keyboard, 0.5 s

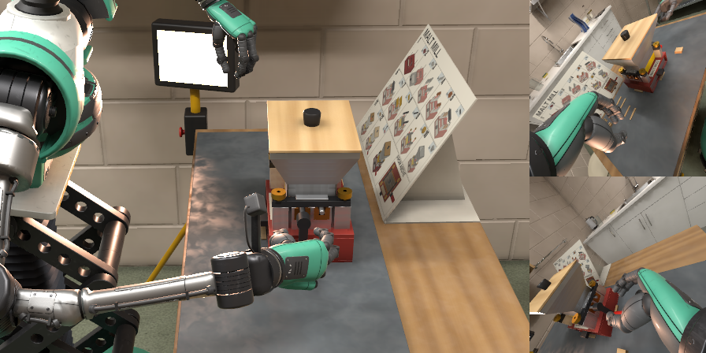R 58 704 1070, -3 29 96, 99 13 -1, 38, tips 15 20 124, 24 74 126, 6 73 125, -9 40 66, -21 39 59. L -64 623 1569, -1 100 -1, -84 0 54, 20, tips 15 -29 124, 23 -65 125, 6 -64 125, -10 -41 66, -21 -39 59. Base. Camera 858, 0 49 87, 100 0 0

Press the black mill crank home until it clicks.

R> r1 s1
